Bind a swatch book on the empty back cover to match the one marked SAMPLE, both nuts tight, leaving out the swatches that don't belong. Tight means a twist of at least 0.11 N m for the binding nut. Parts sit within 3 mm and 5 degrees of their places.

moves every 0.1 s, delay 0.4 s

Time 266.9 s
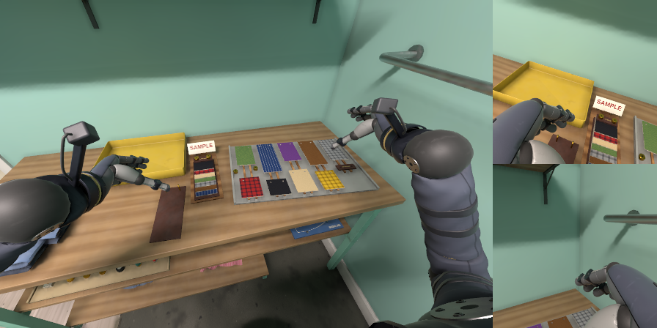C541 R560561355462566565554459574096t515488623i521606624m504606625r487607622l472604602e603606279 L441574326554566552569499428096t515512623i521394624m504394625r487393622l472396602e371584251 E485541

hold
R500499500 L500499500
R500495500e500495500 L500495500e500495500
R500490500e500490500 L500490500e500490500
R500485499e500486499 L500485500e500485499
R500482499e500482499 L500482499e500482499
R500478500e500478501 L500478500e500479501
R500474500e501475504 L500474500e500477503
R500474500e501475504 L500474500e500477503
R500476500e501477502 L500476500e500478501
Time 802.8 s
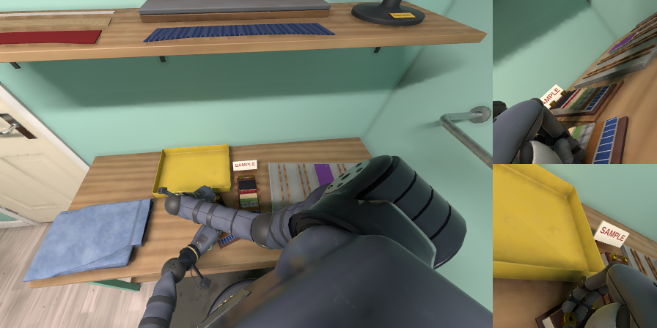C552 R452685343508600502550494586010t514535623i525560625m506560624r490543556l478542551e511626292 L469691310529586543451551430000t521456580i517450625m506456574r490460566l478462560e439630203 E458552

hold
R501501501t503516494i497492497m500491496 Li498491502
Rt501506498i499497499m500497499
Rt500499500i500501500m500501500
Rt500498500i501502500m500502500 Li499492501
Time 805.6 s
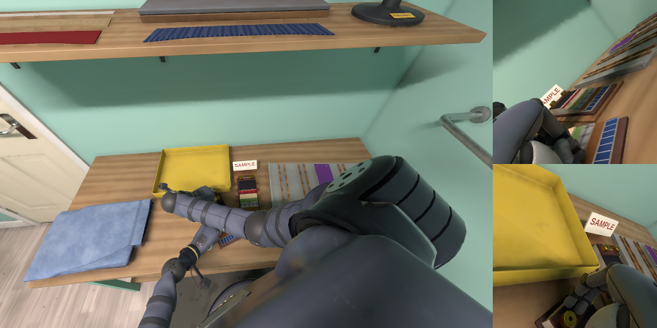C552 R452685343508600501562494578028t516526625i524568626m507568626r490540566l479539559e506624293 L469691310529586543451551430000t521456580i517450625m506456574r490460566l478462560e439630203 E458552

R513498507499481500500
R516500509499481500500 Li498492501
R518501511500481501500
R518502510500482501500
R515503508500482500500
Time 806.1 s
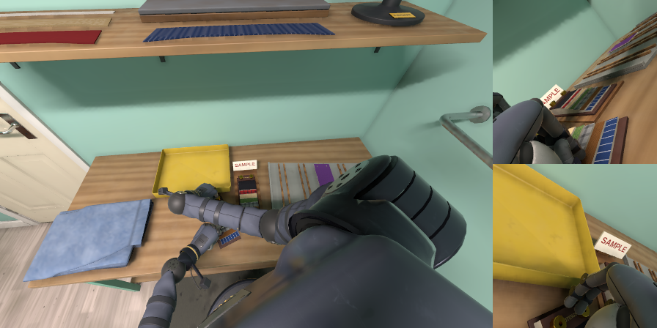C552 R454681344507600503538494592028t516526625i524568626m507568626r490540566l479539559e516626295 L469691310529586543451551430000t521456580i517450625m506456574r490460566l478462560e439630203 E458552

R510504506500482500500e528495512
R505504504499489500500e517496509
R502502502499496500500
hold
R499501501 Li498491502
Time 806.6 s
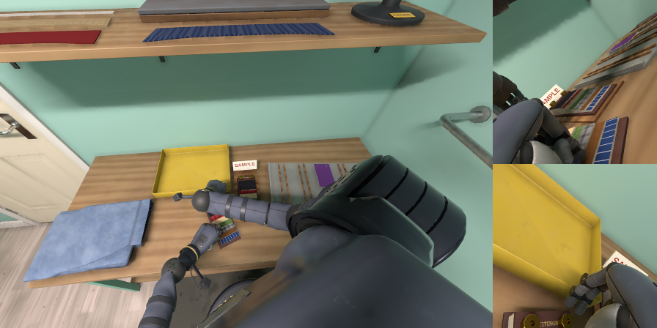C552 R462681348506600506504494600027t516526625i524568626m507568626r490540566l479539559e535627299 L469691310529586543451551430000t521456580i517450625m506456574r490460566l478462560e438630203 E458552

Rt500502500i499499500m500499500
R499501503t500506499i499496499m500497499r500500499l500500499
R500502504t499501500i500499500m500499500r500500501l501500500
R500505503t499500500i500499500m500499500r500500501
R500509502l500500501
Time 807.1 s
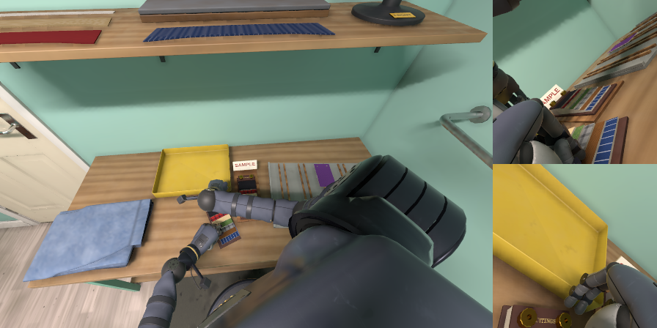C552 R463682348506600505497495600027t516526625i524568626m507568626r490540566l479539559e540626302 L469691310529586543451551430000t521456580i517450625m506456574r490460566l478462560e439630203 E458552

R500509501
R500506501
Li499492501
hold
Rt500505500i500496500m500495500
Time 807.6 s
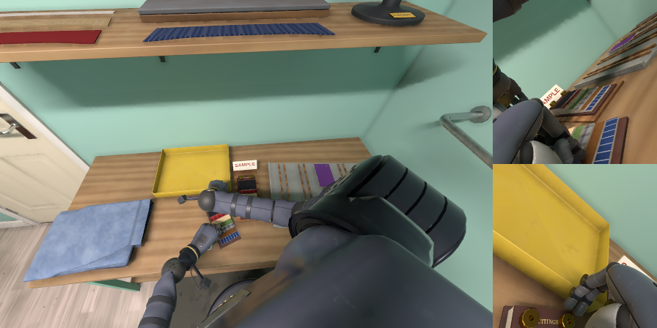C552 R463684348506600505497495600023t515528625i524566625m507566625r490540567l479539560e540626302 L469691310529586543451551430000t521456580i517450625m506456574r490460566l478462560e439630203 E458552

Ri500495500
Rt500505500i500495500m500494500
Rt500505500i500495500m500499500
Rt500502500i500499500m500498499
Rt501506498i500498499m499496498r500500498l501500499
Rt501511496i499496498m499493497r500500497l501500497
